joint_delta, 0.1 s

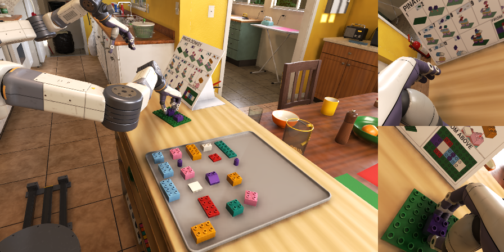R joints 71 45 -77 89 47 -65 55, 667 -241 25, 1 1 -100, 100 -9 1, 25, tips 15 26 124, 24 66 125, 8 66 125, -11 43 56, -22 42 51. L joints 90 18 -66 88 55 -97 60, 624 32 248, 0 0 -100, -100 0 0, 96, tips 15 12 123, 21 -106 124, 4 -106 125, -13 -107 122, -28 -104 102. Torso joints 705. Camera 29 -944 495, 64 59 -50, 69 -72 4

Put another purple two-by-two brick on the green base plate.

R500500500500501500498487t500501500i500500501m500499500r500500500l500499500 L500500500499500500500500
